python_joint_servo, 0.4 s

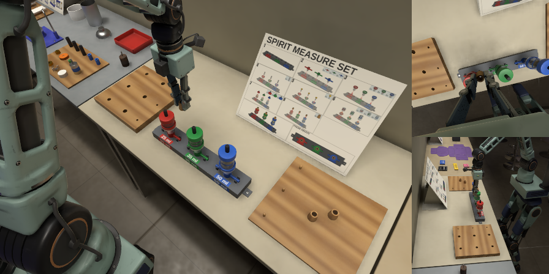R joints -15 23 -3 106 1 51 20, 484 101 1042, 0 -1 -100, -13 -99 1, 21. Torso joints 422. Base. Camera 72 -305 1587, 48 39 -78, 56 -83 -6
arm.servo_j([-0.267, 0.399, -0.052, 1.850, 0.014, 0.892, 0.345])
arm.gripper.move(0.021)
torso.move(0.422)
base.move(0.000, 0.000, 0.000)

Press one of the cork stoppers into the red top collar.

arm.servo_j([-0.367, 0.374, -0.024, 1.892, 0.006, 0.877, 0.474])
arm.gripper.move(0.000)
